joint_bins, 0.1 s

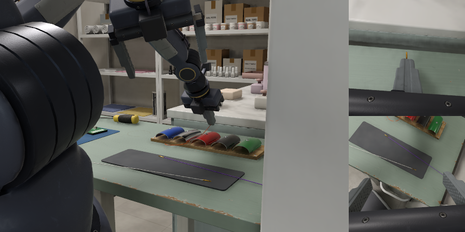R joints 54 -47 67 134 59 46 101, 323 -28 250, 50 38 -77, 77 -60 21, 110. L joints -10 54 -21 79 -56 18 68, 689 272 47, 57 23 -79, 37 -93 0, 0. Torso joints 534. Base. Camera 10 -495 279, 56 80 -21, 82 -58 -1

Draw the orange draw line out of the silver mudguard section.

128 128 128 128 128 128 128 255 128 128 127 127 127 127 129 0 128 128 128 128
